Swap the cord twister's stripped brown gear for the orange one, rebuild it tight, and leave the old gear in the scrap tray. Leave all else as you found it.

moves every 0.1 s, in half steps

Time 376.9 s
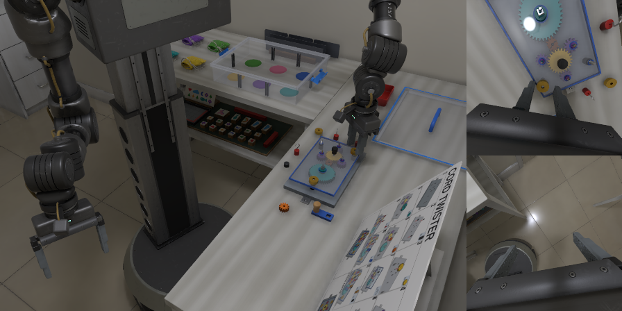C540 R409677375503597474419487442110e391649462 L580687472499600500474500596037e594580520

L502526495500514500500
L501510498500504500463
hold
hold
hold
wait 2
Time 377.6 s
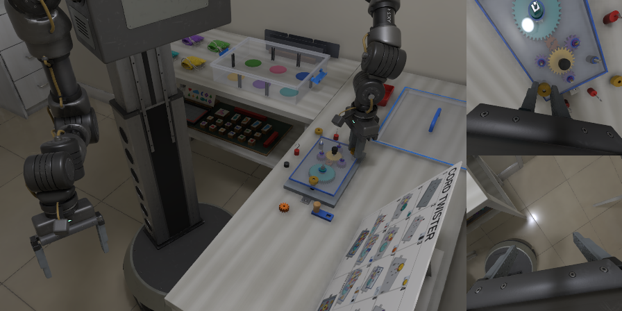C540 R409677375504597474419487442110e391649461 L580689472499600500477500597025e593582518

L500500500501450498500
L500500500501402498500
L500500500500372500500
L500500500498370499500
L500500500498368499500
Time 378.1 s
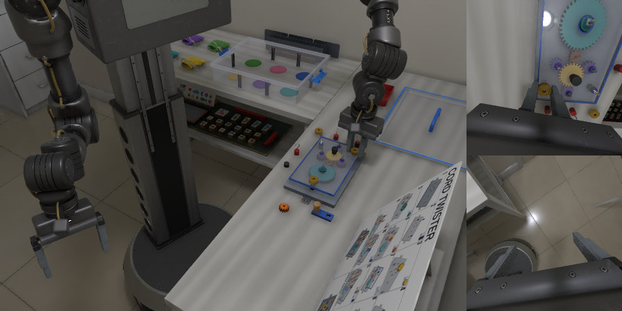C540 R409677375503597474419487442110e391649461 L580689472500600500418500557025e592585521

L500500500500368500500e497512507
L500500500500368500500
L500500500500370500500
L500500500500370500500
L500500500500368500500
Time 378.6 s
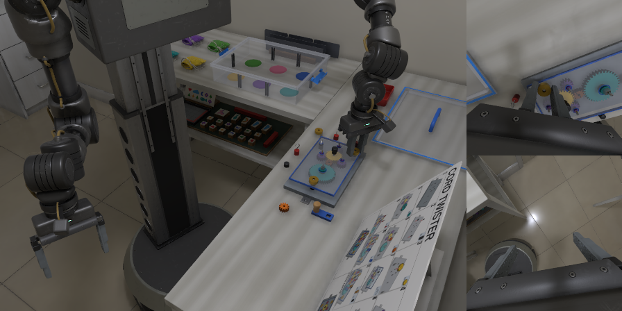C540 R409677375503597474419487442110e391649461 L580689472500600500411500454025e591588523

L500500500500368500500
L500498500500368500500
L498498499500370500500
L498498499500370500500e496512505
L498498499500370500500
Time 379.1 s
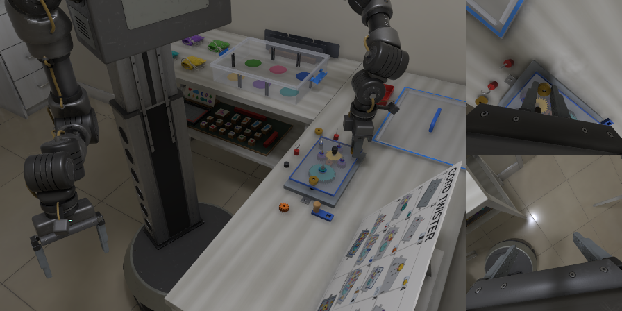C540 R409677375503597474419487442110e391649461 L580689472500600500501500400025e590593526

L498498499500370500500
L498498499500370500500
L498498499500370500500
L498498499500368500500
L498498499500368500500
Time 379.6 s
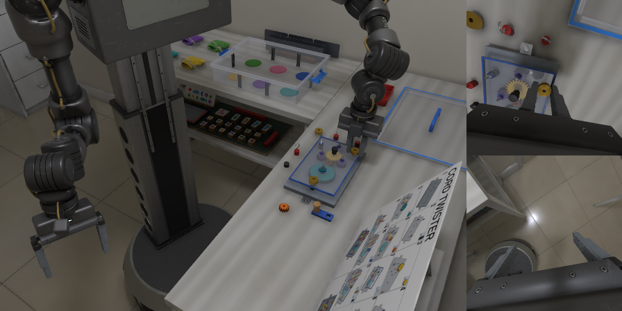C540 R409677375503597474419487442110e391650461 L580689472500600500589500455025e588597527

L498498499500368500500e496508500
L498498499500370500500e502494496
L498498499500372500500
L500498500500368500500
L500498500500370500500
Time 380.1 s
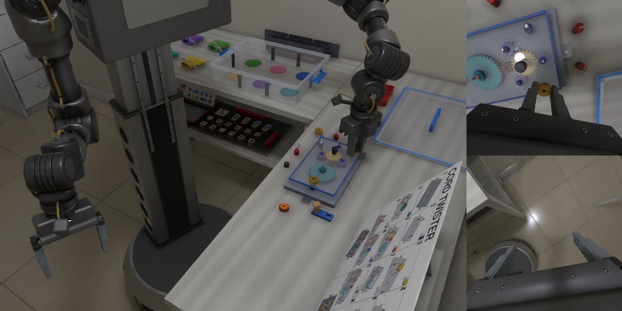C540 R409677375503597474419487442110e391649461 L580689472500600500587500550025e587598528

L500498500500376500500
L500498500500418500500
L500498500500462500500
hold
hold
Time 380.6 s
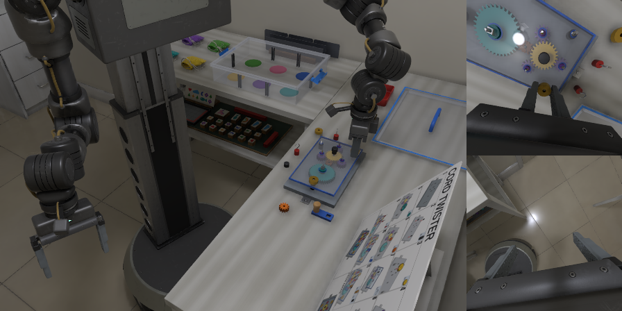C540 R409677375503597474419487442110e391649461 L580689472500600501535500594025e586600528

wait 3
L500496500
hold
hold
L500496500500550500512e510484498
L500496500500600500500e517466490
L500496500500628500500
L500498500500634500500
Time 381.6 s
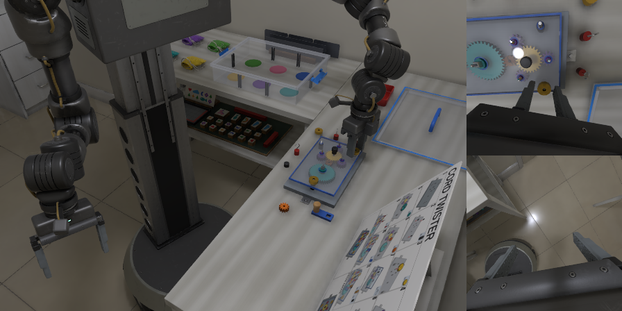C540 R409677375504597474419487442110e391649461 L580688472500600500583499556037e588596527

L500502500500634500500
L500500500500634500500e510480493
L500500500500632500500
L500500500500632500500
L498500499500632500500
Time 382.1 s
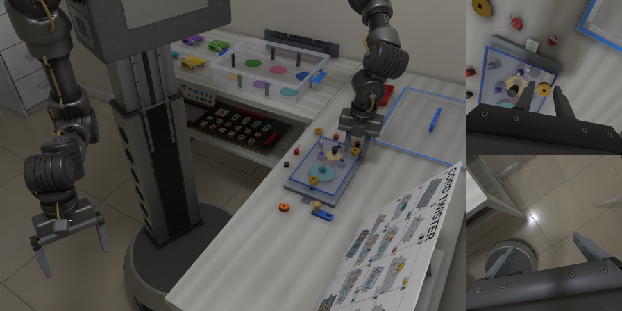C540 R409677375504597474419487442110e391649461 L580688472500600500586500450037e590592525

L500500500500634500500
L499500502500634500500
L500500500500632500500
L500498500500632500500
L500500500500634500500
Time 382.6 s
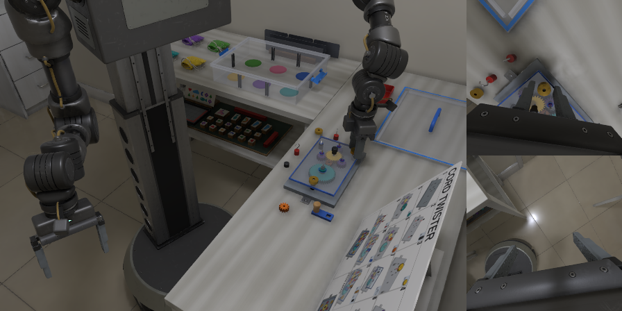C540 R409677375503597474419487442110e391649461 L580688472500600500493500400037e591589524

L500500500500634500500
L500500500500632500500
L500498500500632500500
L500500500500632500500e506480487
L498500499500632500500
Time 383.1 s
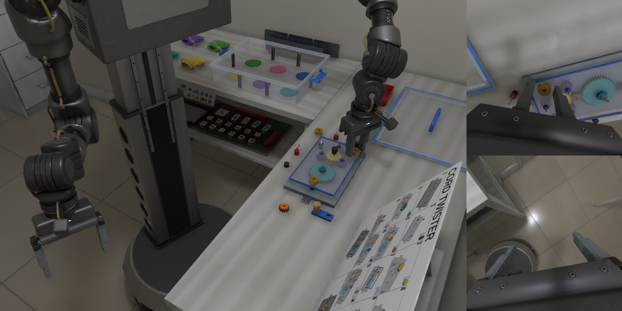C540 R409677375503597474419487442110e391649461 L580688472500600500407500463037e592585522

L498500499500634500500
L498500499500632500500
L500500500500632500500
L500500500500632500500e507476485
L500500500500632500500
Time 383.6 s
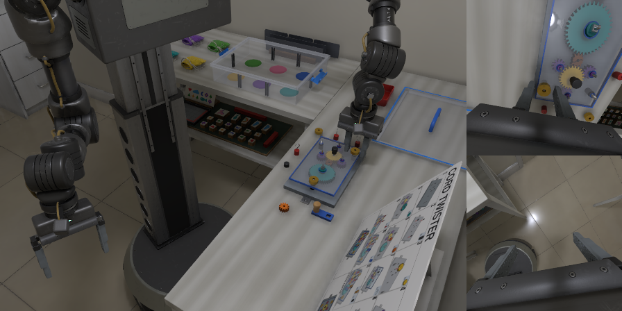C540 R409677376503597474419487442110e391649462 L580689472500600500425500566037e593581518

L500498500500634500500
L500500500499626502463
L500500500499584502500
L500500500500538500500
hold
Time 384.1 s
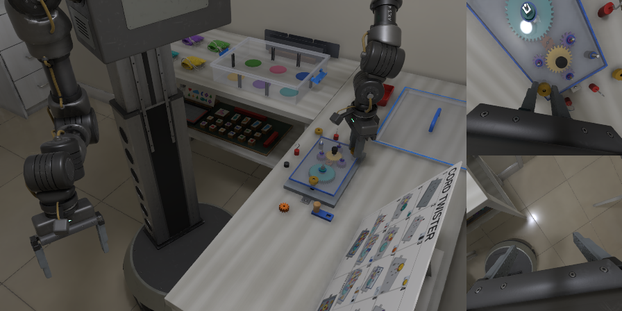C540 R409677375503597474419487442110e391649461 L580689472500600500487500599025e594578516

hold
hold
L500498500500490500500
L500498500500450500500
L500498500500404500500
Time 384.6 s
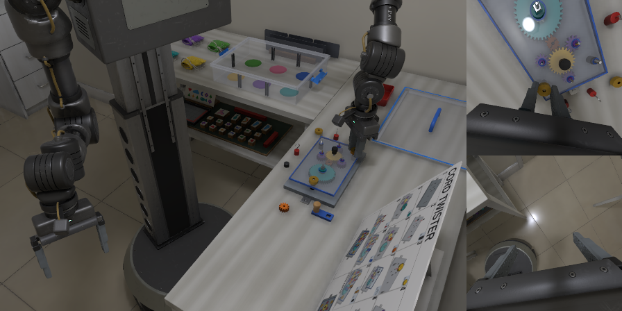C540 R409677375503597474419487442110e391649461 L580689472500600500475500597025e594578516

L500498500500376500500
L500498500500368500500
L500498500500366500500e497514512
L500498500500366500500
L500498500500366500500
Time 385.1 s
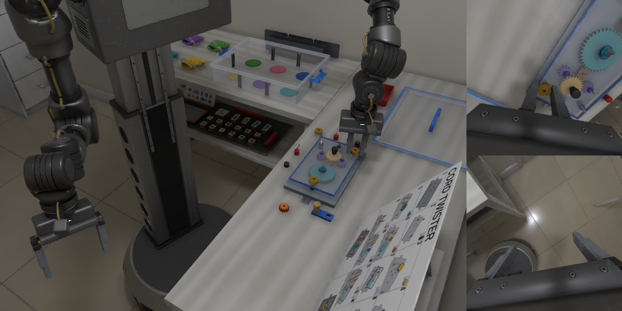C540 R409677375503597474419487442110e391649461 L580688472500600500401500513025e593582519

L500498500500366500500
L500498500500366500500
L500498500500366500500
L500498500500368500500e497510507
L500498500500368500500
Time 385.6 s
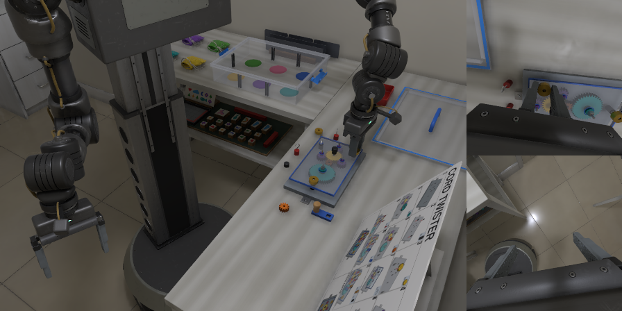C540 R409677375503597474419487442110e391649461 L580688472500600500436500423025e592587522

L500498500500364500500
L500498500500366500500
L500498500500366500500
L500498500500366500500
L498498499500366500500e495512506
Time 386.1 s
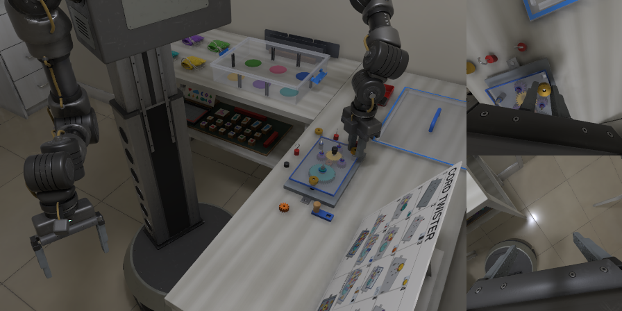C540 R409677375503597474419487442110e391649461 L580688472500600500551500414025e590591525

L498498499500366500500
L498498499500364500500
L500498500500366500500
L500498500500366500500
L500498500500366500500e496512505
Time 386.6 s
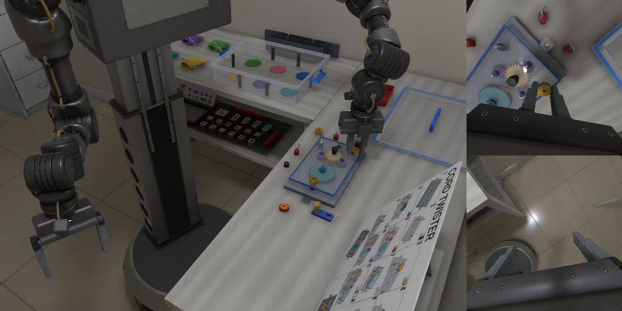C540 R409677375503597474419487442110e391649461 L580688472500600500600500509025e589595527

L500498500500364500500
L500498500500366500500
L500496500500366500500
L500496500500374500500
L500496500500416500500
